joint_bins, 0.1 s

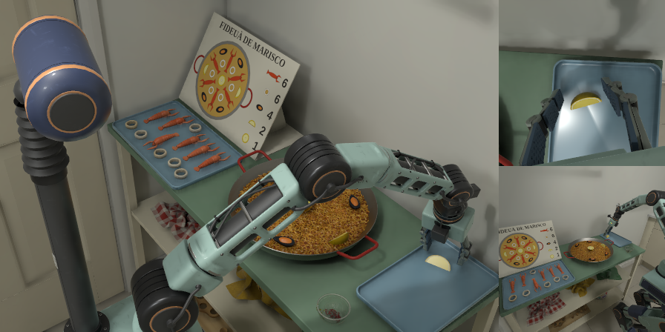R joints 19 46 7 75 9 42 -39, 703 -119 818, 33 11 -94, 32 -95 0, 71. Torso joints 230. Base. Camera -303 -703 1898, 47 63 -61, 80 -60 0

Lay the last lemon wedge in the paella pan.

128 128 128 128 128 128 128 136 128 128 128 128
